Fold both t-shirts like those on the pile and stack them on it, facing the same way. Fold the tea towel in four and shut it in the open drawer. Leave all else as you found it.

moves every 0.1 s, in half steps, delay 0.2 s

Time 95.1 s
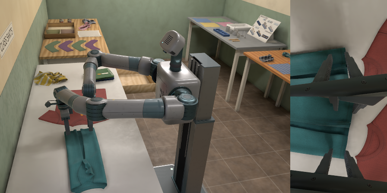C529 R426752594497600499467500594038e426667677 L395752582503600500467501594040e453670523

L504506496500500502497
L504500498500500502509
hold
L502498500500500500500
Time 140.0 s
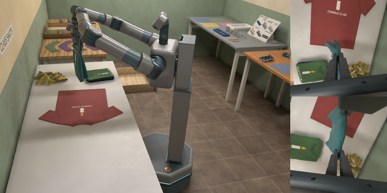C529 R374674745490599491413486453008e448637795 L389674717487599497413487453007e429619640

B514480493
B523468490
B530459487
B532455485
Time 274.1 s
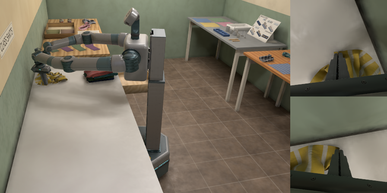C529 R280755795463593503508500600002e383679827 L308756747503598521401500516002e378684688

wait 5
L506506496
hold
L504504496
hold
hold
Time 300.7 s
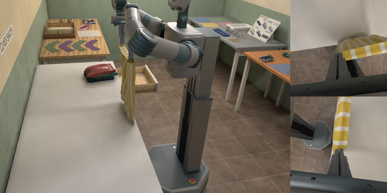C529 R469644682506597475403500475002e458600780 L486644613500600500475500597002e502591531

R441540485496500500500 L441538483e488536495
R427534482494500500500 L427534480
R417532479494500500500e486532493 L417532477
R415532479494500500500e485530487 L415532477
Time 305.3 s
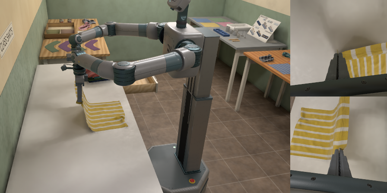C529 R396703665508591458403497475002e442639760 L414703595492600498476500597002e484631542

R559518519498500506500 L559518519497500514500
R561520522498502508500 L563522522495500516500
R565526522496502508500 L565526522495500518500
R567532524495502510500 L567532522495500520500
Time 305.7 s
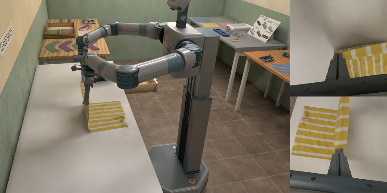C529 R405706668505590457403494476002e446640769 L423706598485599496476500597002e488633536

R569536524493502512500e539516558 L569536522495500520500
R569538524493502514500 L569540524495500522500
R569540522491502514500 L567542522495500520500
R567540522493502512500 L565542522495500520500
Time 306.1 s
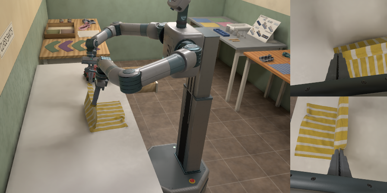C529 R416712672498589455403487478002e452643778 L434712602473596493475500597002e491636533

R563542520493502512500 L563542520495500518500e504538500
R559542519493502512500 L561542518495500518500
R559544519493502512500 L559544517497500518500
R559546517491502510500 L559546517497500516500
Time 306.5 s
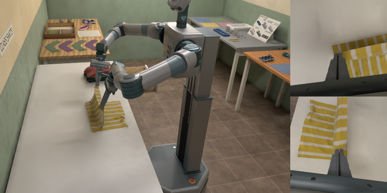C529 R426719676491587451404479480002e459647787 L444719606462592490475501597002e493643532

R557546517491502510500 L557548517497500516500
R555548517491502510500 L557550517495500516500
R553548517493502512500 L553548517495500514500
R553548517493502512500 L551548515495500514500
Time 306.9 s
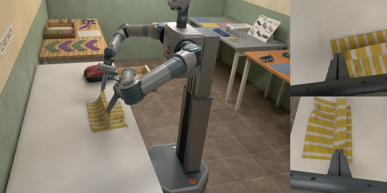C529 R436727679486584447405473482002e466651794 L453727609454588488476500597002e493652533

R549546515495504510500 L549546515495500514500
R547544513495504510500 L549546513497500514500
R545542513495502510500 L545544513497500512500
R543540511497502510500 L543542511497500512500
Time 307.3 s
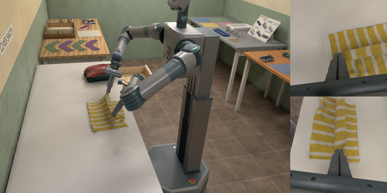C529 R444735682480581444407466485002e473657799 L462735611447583486476500597002e494662537

R541540510497502510500 L541540510497500512500
R539538510497502510500 L540540508497500512500
R537538510497502510500 L538538508497500510500
R535536510498502508500 L536538508497500510500
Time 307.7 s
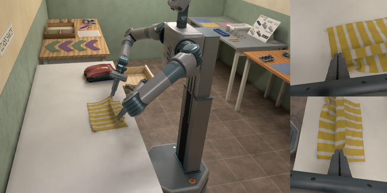C529 R451743683475578443409461487002e479663801 L469743613441579485476500597002e496673541

R533536510498502508500 L534536508497500510500
R530534508498502508500 L530534506497500510500
R522524505500502506500 L522524505
Re504508498
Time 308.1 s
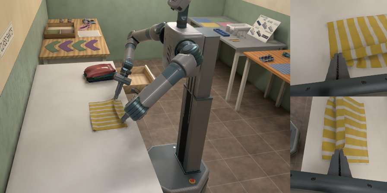C529 R456749685471576442411457489002e485668803 L474749615436575484476500597002e498681544

hold
hold
hold
R502498500
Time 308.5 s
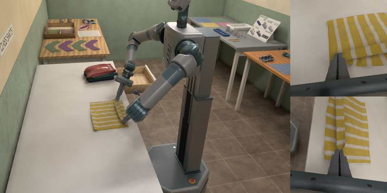C529 R458751686469575442411455489002e487670803 L476752616435574484476500597002e499685546

hold
R504496500 L504496498
R510490501500502500500 L510490499500498500500
R520484503 L520484501
R526482503 L526482503500498502500
R528484504 L528484504
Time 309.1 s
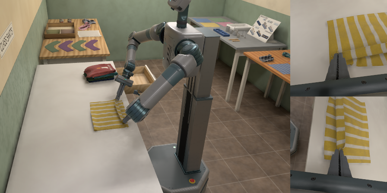C529 R458751686469575442411455489002e487670804 L476751616435574484476500597002e499685546

R528488504 L528488504
R526492503 L528492502498500502500
R526496503 L526496502
R526498503500500502500 L526500503498500502500
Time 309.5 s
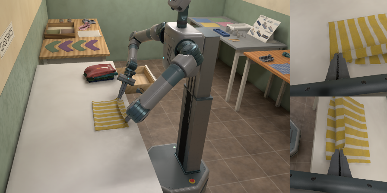C529 R462749687469575442411455490002e489669805 L480749616434574483475500597002e500687548

R524502503500502504500 L524502503
R524506505500502504500 L524506503500500502500
R524510505500502506500 L524510503500500502500
R522510503 L522512503
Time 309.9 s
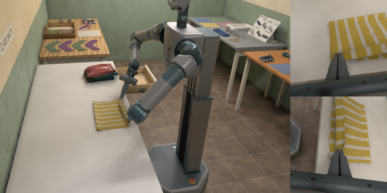C529 R466748687468575442411455490002e491670806 L484748617434573483475500597002e501690550

R516508503 L516510501500498502500
R510504501500500502500
hold
hold
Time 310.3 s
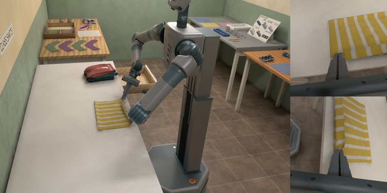C529 R470750688466574442412453491002e494672807 L487750618433572483475500597002e502693551

hold
hold
hold
R502500500
R500500500
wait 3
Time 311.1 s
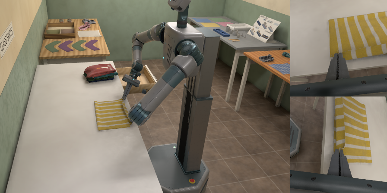C529 R470751688466574442413452491002e494672807 L488751618433572482475500597002e503693551

R498488498504498492500 L498490498501502490500
R494478498507496484500 L494478496503502480500
R488466495511496477500 L488468493507502474500
R486460495511494475500 L486462493508500470500
R484454493511494475500 L484456493508500468500
